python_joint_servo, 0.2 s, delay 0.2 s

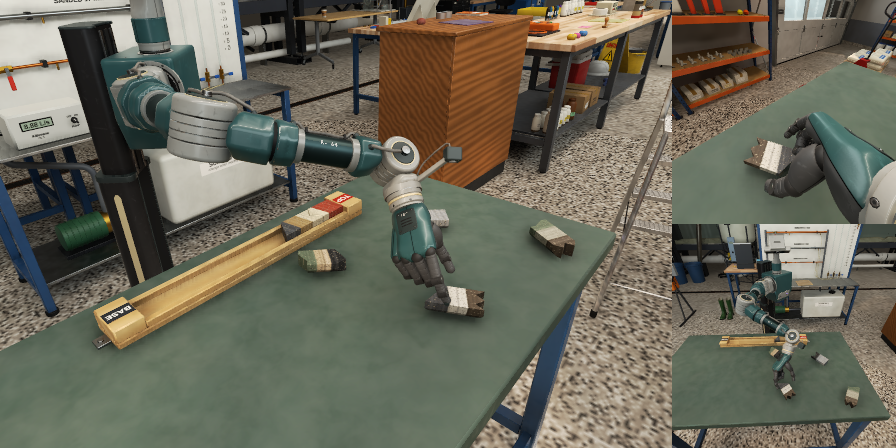R joints 99 58 -117 74 51 -77 146, 637 -529 51, 49 -16 -86, -30 -95 1, 49, tips 15 3 124, 15 90 125, 6 44 74, -10 40 66, -21 39 60. Torso joints 630. Base. Camera 453 -1128 504, 1 87 -49, 100 -2 -3
arm.servo_j([1.727, 1.011, -2.033, 1.295, 0.890, -1.337, 2.540])
arm.gripper.move(0.049)
arm.move_thumb(0.015, 0.003, 0.124)
arm.move_index(0.015, 0.090, 0.125)
arm.move_middle(0.006, 0.044, 0.074)
arm.move_ring(-0.010, 0.040, 0.066)
arm.move_little(-0.021, 0.039, 0.060)
torso.move(0.630)
base.move(0.000, 0.000, 0.000)

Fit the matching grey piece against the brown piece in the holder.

arm.servo_j([1.661, 0.964, -2.027, 1.198, 0.884, -1.282, 2.551])
